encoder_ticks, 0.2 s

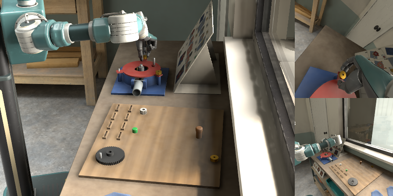R joints 100 26 -109 104 77 -40 30, 513 89 74, -1 1 -100, 56 83 0, 32, tips 15 23 124, 24 70 125, 7 71 125, -10 40 66, -21 39 60. Torso joints 606. Base. Camera 152 -1812 906, 17 86 -47, 98 -21 -3
3189,2347,809,3235,2928,1595,2395,32,15,23,124,24,70,125,7,71,125,-10,40,66,-21,39,60,606,0,0,2048

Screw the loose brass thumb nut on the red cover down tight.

3157,2355,843,3164,3172,1601,1989,32,15,24,124,24,71,125,7,71,125,-10,40,66,-21,39,60,605,0,0,2048
